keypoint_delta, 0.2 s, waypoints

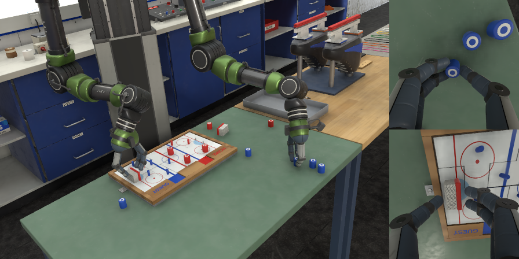R -272 634 998, 1 100 4, 71 -4 70, 34, tips 0 -26 145, 12 25 147, -12 25 147. L 268 669 1021, 0 100 6, 4 6 -100, 13, tips 0 16 146, 12 -15 147, -12 -13 147. Base. Camera 693, -5 46 89, 99 10 0

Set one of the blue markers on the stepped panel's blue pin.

R498488495500501497505500505t500499500i500500500m500501500 L496493501499499512500501487t500487495i500509497m500508497 B500500500
